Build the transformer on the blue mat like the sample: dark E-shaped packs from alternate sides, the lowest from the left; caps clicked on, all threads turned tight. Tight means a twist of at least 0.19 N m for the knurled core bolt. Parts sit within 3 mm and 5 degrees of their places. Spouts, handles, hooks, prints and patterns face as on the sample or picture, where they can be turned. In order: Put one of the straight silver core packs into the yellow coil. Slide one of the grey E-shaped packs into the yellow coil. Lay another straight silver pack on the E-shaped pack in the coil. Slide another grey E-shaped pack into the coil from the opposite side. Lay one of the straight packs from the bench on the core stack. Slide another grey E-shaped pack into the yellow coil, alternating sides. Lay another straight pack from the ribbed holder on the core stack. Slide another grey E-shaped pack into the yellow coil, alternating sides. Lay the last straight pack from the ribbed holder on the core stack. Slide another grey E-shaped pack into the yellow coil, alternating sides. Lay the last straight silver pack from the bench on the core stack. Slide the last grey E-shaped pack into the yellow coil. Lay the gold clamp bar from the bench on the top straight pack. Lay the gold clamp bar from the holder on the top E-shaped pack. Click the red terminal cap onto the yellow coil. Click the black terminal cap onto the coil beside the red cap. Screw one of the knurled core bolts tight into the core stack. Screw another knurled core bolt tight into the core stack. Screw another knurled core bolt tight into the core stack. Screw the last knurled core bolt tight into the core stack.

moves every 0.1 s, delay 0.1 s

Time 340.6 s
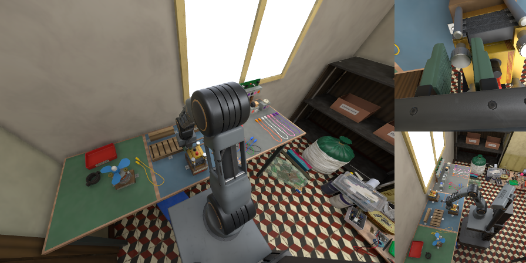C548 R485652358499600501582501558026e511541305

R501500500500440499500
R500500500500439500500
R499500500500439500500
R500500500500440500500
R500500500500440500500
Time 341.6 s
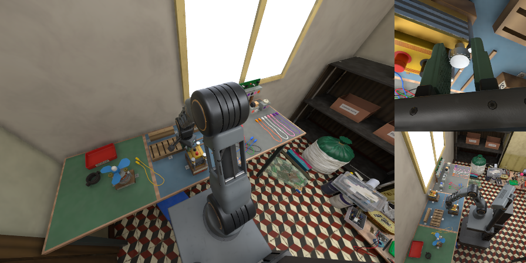C548 R485652358500600500408500540026e511541305

R500500500500443500500
R500500500500464500500
R500500500500487500500
R500500500500498500500
hold
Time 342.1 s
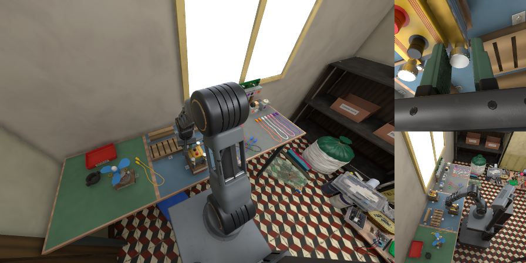C548 R485652358500600500403500476026e511541305

R501500500500500500492
R501500500500501500500
R500499500500506500500
R500499500500526500500
R500499500500548500500
R500499500500559500500
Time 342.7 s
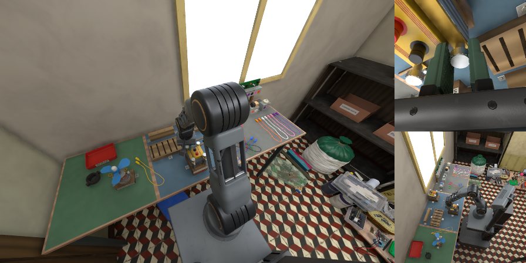C548 R485652358500600500400500502020e511541305

R500499500500560500500
R500499500500560500500
R500499500500561500500
R500499500500561500500
R500499500500561500500
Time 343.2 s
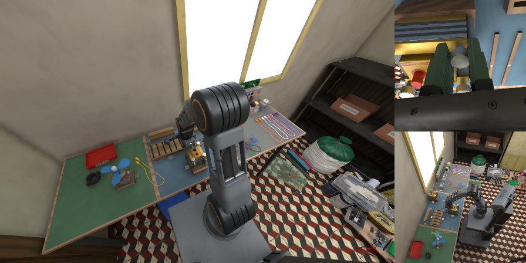C548 R485652358500600500457500590020e511541305

R500499500500561500500
R500499500500561500500
R500499500500560500500
R500499500500560500500
R500499500500561500500
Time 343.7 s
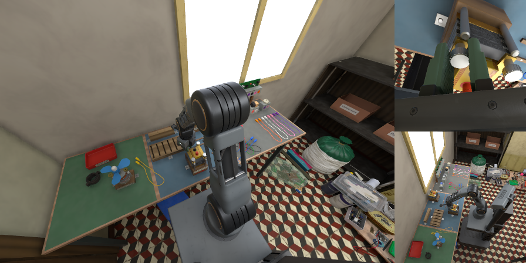C548 R485652358499600500562500578020e511541305

R500499500500561500500
R500499500500560500500
R500499501500560500500
R500499501500561500500
R500499500500561500500
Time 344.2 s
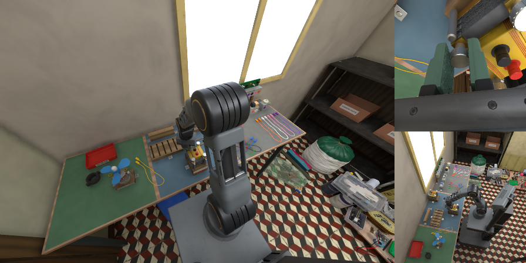C548 R485652358500600501598501479020e511541305

R500499500500561500500
R500499500500561500500
R500499500500560500500
R500499500500560500500
R500499500500561500500
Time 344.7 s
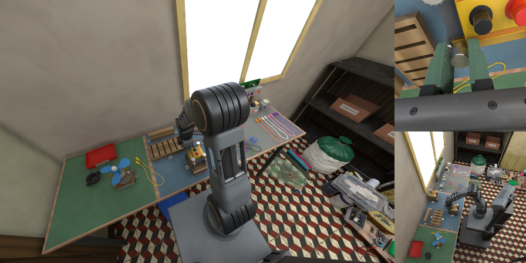C548 R485652358500600501525501403020e511541305

R500499500500561500500
R500499500500561500500
R500499500500556500500
R500499500500536500500
hold
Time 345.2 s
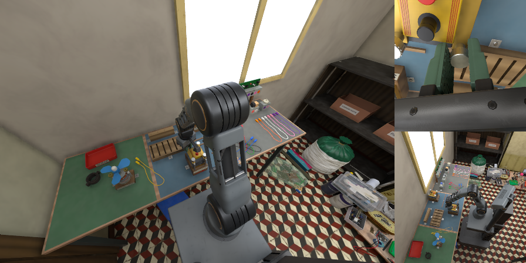C548 R485652358500600501428500431020e511541305

R500499500500502500500
hold
R500499500500500500506
hold
R500499500500499500500
R500499500500497500500
R500499500500493500500
R500500500500474500500
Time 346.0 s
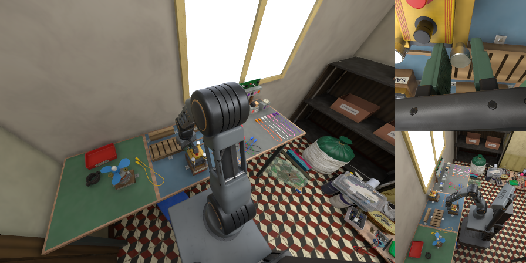C548 R485652358500600501426501433026e511541305

R500500500500452500500
R500500500500442500500
R500500500500440500500
R500500500500440500500
R500500500500440500500
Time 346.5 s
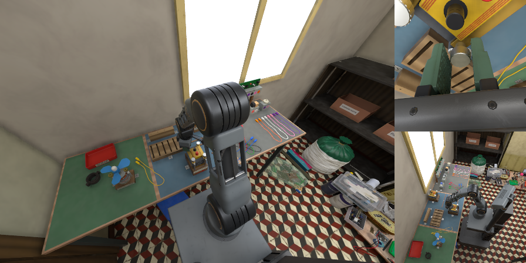C548 R485652358500600501497501400026e511541305

R500500500500440500500
R500500500500440500500
R500500500500440500500
R500500500500440500500
R500500500500440500500
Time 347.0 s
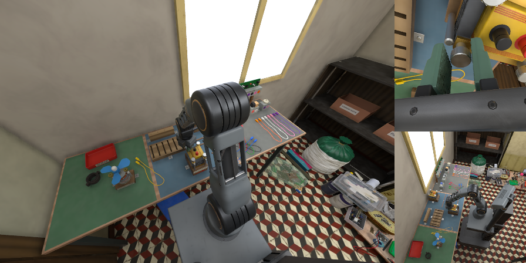C548 R485652358499600501588501452026e511541305

R500500500500440500500
R500500500500440500500
R500500500500444500500
R501500500500464500500
R501500500500486500500
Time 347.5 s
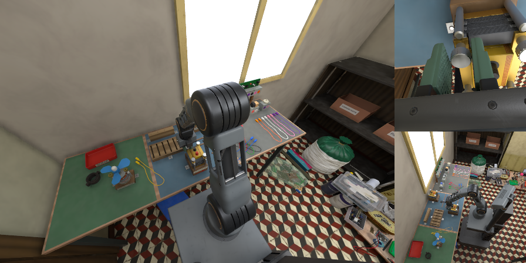C548 R485652358499600501584500555026e511541305

hold
hold
R500499500500501500474
hold
R500500500
